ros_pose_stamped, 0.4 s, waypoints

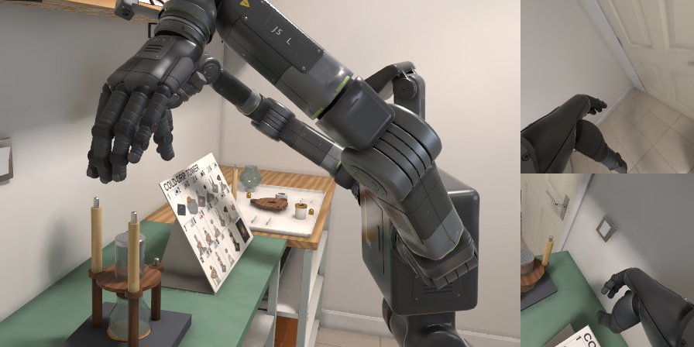R 603 -151 356, 5 1 -100, 98 21 5, 30, tips 14 24 124, 24 69 125, 6 70 125, -10 40 66, -21 39 59. L 519 481 467, 0 0 -100, -47 -88 0, 96, tips 15 12 123, 21 -106 124, 4 -106 125, -13 -107 122, -28 -104 102. Base. Camera 412 1071 597, -5 -97 -23, -100 4 6
right_pose: {position: {x: 0.6026, y: -0.1515, z: 0.3562}, orientation: {x: 0.627, y: 0.778, z: 0.019, w: 0.018}}
right_gripper: {position: 0.0301}
right_thumb: {thumb_x: 0.0144, thumb_y: 0.0244, thumb_z: 0.1239}
right_index: {index_x: 0.0240, index_y: 0.0693, index_z: 0.1254}
right_middle: {middle_x: 0.0059, middle_y: 0.0698, middle_z: 0.1249}
right_ring: {ring_x: -0.0102, ring_y: 0.0400, ring_z: 0.0657}
right_little: {little_x: -0.0210, little_y: 0.0385, little_z: 0.0592}
left_pose: {position: {x: 0.5193, y: 0.4813, z: 0.4674}, orientation: {x: -0.970, y: 0.244, z: -0.001, w: 0.001}}
left_gripper: {position: 0.0960}
left_thumb: {thumb_x: 0.0151, thumb_y: 0.0120, thumb_z: 0.1231}
left_index: {index_x: 0.0211, index_y: -0.1057, index_z: 0.1242}
left_middle: {middle_x: 0.0040, middle_y: -0.1062, middle_z: 0.1253}
left_ring: {ring_x: -0.0125, ring_y: -0.1069, ring_z: 0.1216}
left_little: {little_x: -0.0281, little_y: -0.1044, little_z: 0.1022}
base: {forward: 0.0000, left: 0.0000, turn_left: 0.000}

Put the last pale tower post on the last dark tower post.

right_pose: {position: {x: 0.5772, y: -0.2346, z: 0.3492}, orientation: {x: 0.627, y: 0.778, z: 0.017, w: 0.016}}
right_gripper: {position: 0.0304}
right_thumb: {thumb_x: 0.0144, thumb_y: 0.0243, thumb_z: 0.1240}
right_index: {index_x: 0.0240, index_y: 0.0692, index_z: 0.1255}
right_middle: {middle_x: 0.0058, middle_y: 0.0699, middle_z: 0.1248}
right_ring: {ring_x: -0.0102, ring_y: 0.0400, ring_z: 0.0658}
right_little: {little_x: -0.0206, little_y: 0.0386, little_z: 0.0592}
left_pose: {position: {x: 0.5192, y: 0.4818, z: 0.4670}, orientation: {x: -0.970, y: 0.244, z: -0.001, w: 0.001}}
base: {forward: -0.0001, left: -0.0015, turn_left: 0.000}
